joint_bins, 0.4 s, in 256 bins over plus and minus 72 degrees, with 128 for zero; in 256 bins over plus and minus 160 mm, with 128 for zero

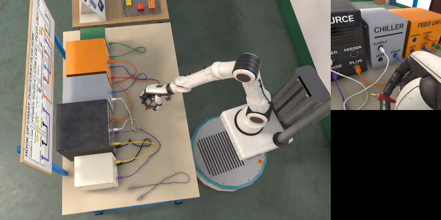R joints 41 21 127 -46 -23 87, 578 -289 131, 42 31 -85, 58 -81 -1, 0, tips 24 52 155, 26 80 157, 9 64 89, -14 60 80, -31 60 72. Torso joints 584. Base. Camera 733 342 1683, -15 -35 -93, -94 33 3

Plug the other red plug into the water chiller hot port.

121 132 123 187 138 83 0 128 128 128 128 128 128 128 128 128 128 128 128 128 128 128 128 128 128 128
